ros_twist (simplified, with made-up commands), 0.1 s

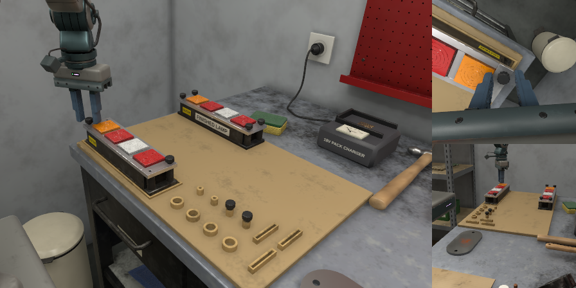R 380 404 80, 1 0 -100, -60 80 -1, 30. Base. Camera 110 -321 415, 60 65 -48, 75 -66 5

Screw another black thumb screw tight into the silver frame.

twist: {linear: {x: 0.001, y: -0.002, z: 0.005}, angular: {x: 0.00, y: 0.00, z: 0.00}}
gripper: {position: 0.010}
cmd_vel: {linear: {x: 0.000, y: 0.000}, angular: {z: 0.00}}
